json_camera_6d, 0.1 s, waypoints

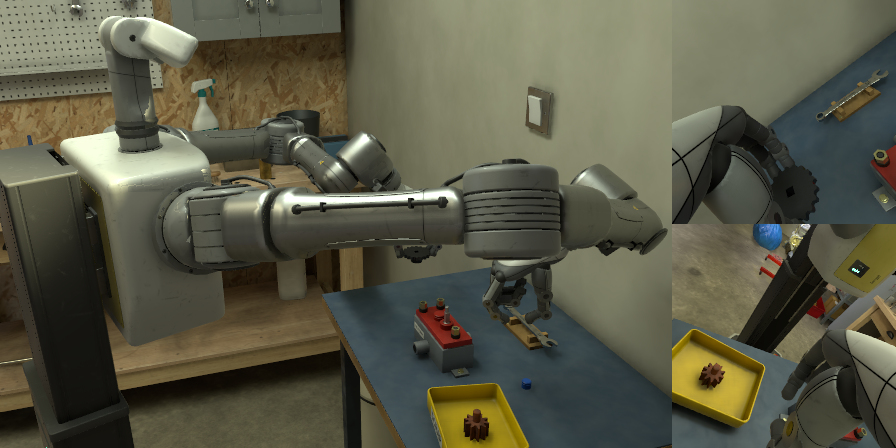R 287 154 1039, 3 93 36, -100 0 8, 12, tips 16 31 122, 18 70 124, 7 47 80, -11 43 71. L 168 52 1329, 4 93 37, -96 13 -23, 49, tips 12 -13 134, 26 -78 135, 6 -77 135, -11 -45 61. Base. Camera 692, -4 -93 -37
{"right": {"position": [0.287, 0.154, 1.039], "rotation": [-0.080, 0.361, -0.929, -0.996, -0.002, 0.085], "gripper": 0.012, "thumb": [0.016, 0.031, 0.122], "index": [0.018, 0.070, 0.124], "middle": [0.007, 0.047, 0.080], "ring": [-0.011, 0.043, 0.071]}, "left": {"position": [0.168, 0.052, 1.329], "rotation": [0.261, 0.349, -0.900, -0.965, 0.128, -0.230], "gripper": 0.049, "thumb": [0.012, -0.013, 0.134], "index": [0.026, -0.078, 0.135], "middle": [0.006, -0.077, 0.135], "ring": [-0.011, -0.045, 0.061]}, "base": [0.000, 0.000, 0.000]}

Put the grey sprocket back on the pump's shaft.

{"right": {"position": [0.287, 0.154, 1.038], "rotation": [-0.080, 0.361, -0.929, -0.996, -0.002, 0.085], "gripper": 0.011, "thumb": [0.017, 0.031, 0.122], "index": [0.018, 0.070, 0.124], "middle": [0.007, 0.046, 0.080], "ring": [-0.011, 0.043, 0.072]}, "left": {"position": [0.190, 0.090, 1.233], "rotation": [0.256, 0.348, -0.902, -0.966, 0.126, -0.226], "gripper": 0.035, "thumb": [0.012, -0.030, 0.132], "index": [0.025, -0.070, 0.133], "middle": [0.006, -0.070, 0.133], "ring": [-0.011, -0.045, 0.060]}, "base": [0.000, 0.000, 0.001]}
